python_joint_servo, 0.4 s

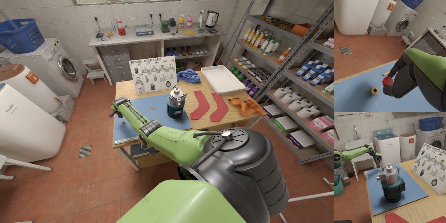R joints 43 -6 44 -50 -7, 704 -78 115, 0 0 -100, 99 17 0, 11, tips 15 28 124, 16 63 126, 6 45 63, -10 43 56. Torso joints 856. Base. Head -38 52. Camera 109 -47 784, 48 -38 -79, -62 -79 0
arm.servo_j([0.750, -0.104, 0.772, -0.881, -0.125])
arm.gripper.move(0.011)
arm.move_thumb(0.015, 0.028, 0.124)
arm.move_index(0.016, 0.063, 0.126)
arm.move_middle(0.006, 0.045, 0.063)
arm.move_ring(-0.010, 0.043, 0.056)
torso.move(0.856)
base.move(0.000, 0.000, 0.000)
head.move(-0.666, 0.906)

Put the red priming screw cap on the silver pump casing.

arm.servo_j([0.754, -0.103, 0.751, -0.865, -0.125])
arm.gripper.move(0.000)
arm.move_thumb(0.016, 0.037, 0.122)
arm.move_index(0.017, 0.055, 0.123)
arm.move_ring(-0.010, 0.042, 0.056)
torso.move(0.897)
